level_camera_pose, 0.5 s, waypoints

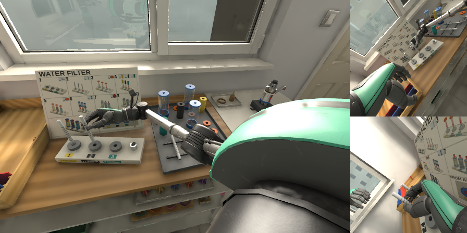R -306 395 399, -47 2 -88, -88 -1 47, 6, tips 15 36 124, 23 58 125, 5 58 125, -10 43 56, -22 42 51. L -439 281 130, 1 100 0, -16 0 -99, 50, tips 15 -14 124, 21 -79 125, 4 -79 125, -12 -80 122, -27 -82 109. Base. Head -45 37. Camera 543, 3 64 77, 100 -5 0
R424599350453502412412499547006t500500500i500500500m500500500r500500500l500500500 L390570282501600500484500401050t500500500i500500500m500500500r500500500l500500500 B500500500 E500500

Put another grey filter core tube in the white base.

R424601350452500412412500548000t501521492i498489495m500488494r500499500 L391570282501600500484500401050m500499500l500499500
